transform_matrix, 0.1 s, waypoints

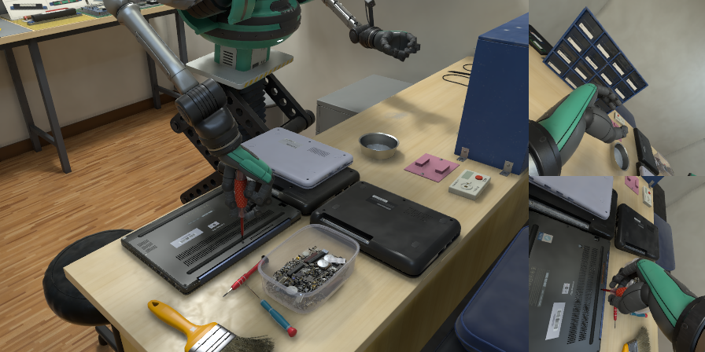R 342 -526 90, -5 -27 -96, 61 75 -24, 10, tips 16 32 124, 24 58 125, 6 56 125, -10 44 56, -22 42 50. L 363 211 207, 37 -93 -2, -93 -36 -3, 42, tips 15 -18 124, 23 -75 126, 6 -75 125, -10 -40 66, -21 -39 60. Base. Camera 765 -1092 584, -47 72 -51, 84 54 -2
right matrix: -0.789 0.612 -0.052 0.342 0.601 0.752 -0.269 -0.526 -0.125 -0.244 -0.962 0.090; gripper: 0.010; thumb: 0.016 0.032 0.124; index: 0.024 0.058 0.125; middle: 0.006 0.056 0.125; ring: -0.010 0.044 0.056; little: -0.022 0.042 0.050
left matrix: -0.022 -0.931 0.365 0.363 -0.032 -0.364 -0.931 0.211 0.999 -0.032 -0.021 0.207; gripper: 0.042; thumb: 0.015 -0.018 0.124; index: 0.023 -0.075 0.126; middle: 0.006 -0.075 0.125; ring: -0.010 -0.040 0.066; little: -0.021 -0.039 0.060
base: 0.000 0.000 0.000

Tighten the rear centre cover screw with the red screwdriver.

right matrix: -0.955 0.294 0.049 0.342 0.269 0.922 -0.278 -0.527 -0.127 -0.252 -0.959 0.093; gripper: 0.001; thumb: 0.016 0.049 0.119; index: 0.022 0.049 0.122; middle: 0.006 0.051 0.122; little: -0.021 0.042 0.050
left matrix: -0.022 -0.931 0.365 0.363 -0.031 -0.364 -0.931 0.211 0.999 -0.032 -0.021 0.206; thumb: 0.015 -0.018 0.125; ring: -0.010 -0.041 0.066
base: 0.000 0.001 0.000
